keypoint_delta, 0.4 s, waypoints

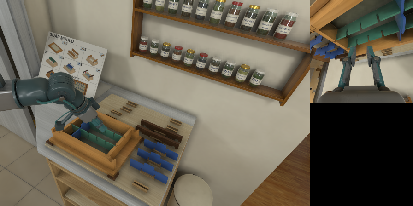R -145 504 494, 37 88 29, -62 0 78, 26. Camera 639, 8 60 80, 99 -13 0

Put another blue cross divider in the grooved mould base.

R589499470502500431550500451
